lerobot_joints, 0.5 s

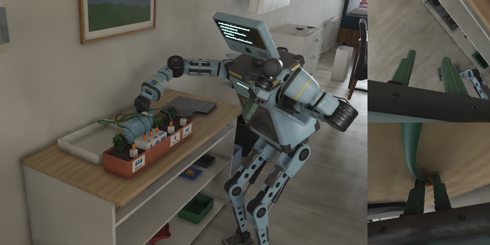R joints 122 36 -127 72 83 -94 -30, 540 -445 16, -27 -60 -75, 91 -41 0, 15. L joints 149 74 -84 121 -72 96 -153, 419 332 338, 34 -16 -93, -39 -92 1, 43. Torso joints 390. Base. Camera 1331 1457 905, -45 -80 -40, -88 47 5
{"right_j1.pos": 122.2, "right_j2.pos": 36.2, "right_j3.pos": -126.5, "right_j4.pos": 71.8, "right_j5.pos": 82.6, "right_j6.pos": -94.3, "right_j7.pos": -30.2, "right_grip.pos": 14, "left_j1.pos": 149.4, "left_j2.pos": 74.5, "left_j3.pos": -83.7, "left_j4.pos": 120.7, "left_j5.pos": -72.4, "left_j6.pos": 96.4, "left_j7.pos": -152.6, "left_grip.pos": 39, "t1.pos": 389.7, "forward.pos": 0.0, "left.pos": 0.0, "turn_left.pos": 0.0}

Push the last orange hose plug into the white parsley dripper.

{"right_j1.pos": 124.4, "right_j2.pos": 37.2, "right_j3.pos": -125.8, "right_j4.pos": 73.6, "right_j5.pos": 83.1, "right_j6.pos": -96.6, "right_j7.pos": -30.7, "right_grip.pos": 0, "left_j1.pos": 149.5, "left_j2.pos": 74.6, "left_j3.pos": -83.6, "left_j4.pos": 120.7, "left_j5.pos": -72.3, "left_j6.pos": 96.5, "left_j7.pos": -152.6, "left_grip.pos": 39, "t1.pos": 389.6, "forward.pos": 0.1, "left.pos": 0.1, "turn_left.pos": 0.0}
